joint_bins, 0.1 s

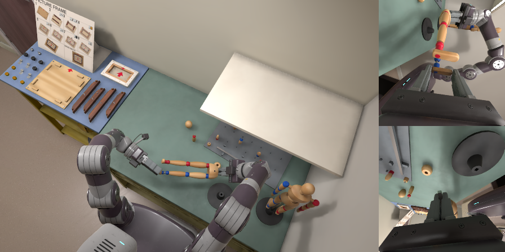R joints 9 21 6 102 -142 -69 32, 427 -117 122, -10 61 -79, -89 -41 -21, 7. L joints 31 11 6 132 -129 -93 -69, 280 118 189, -10 -95 -29, -8 -28 96, 50. Torso joints 567. Base. Camera 57 -154 1284, 39 21 -90, 49 -87 0

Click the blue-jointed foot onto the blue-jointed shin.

128 128 128 128 128 128 128 1 128 128 128 128 128 128 128 108 128 128 128 128
